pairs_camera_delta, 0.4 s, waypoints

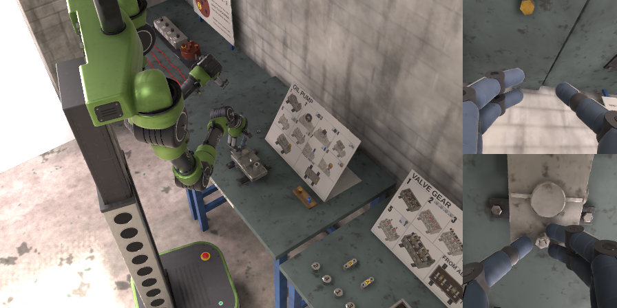R 36 -36 2160, 8 66 75, -74 54 -40, 14, tips 0 -16 145, 12 14 147, -12 15 146. L -53 -315 2209, 35 29 89, -70 -56 45, 32, tips 0 25 145, 12 -24 147, -12 -24 147. Base. Camera 2517, -8 -66 -75

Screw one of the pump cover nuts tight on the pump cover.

R: position x=+0 y=+1 z=+1 rotation rx=+0.5 ry=+4.9 rz=+5.6 grip=-13 thumb thumb_x=+0 thumb_y=+5 thumb_z=+0 index index_x=+0 index_y=-7 index_z=+0 middle middle_x=+0 middle_y=-6 middle_z=+0 | L: position x=+0 y=+0 z=+0 grip=+1 thumb thumb_x=+0 thumb_y=+0 thumb_z=+0 index index_x=+0 index_y=+1 index_z=+0 middle middle_x=+0 middle_y=+0 middle_z=+0 | base forward=+0 left=+0 turn_left=+0.0
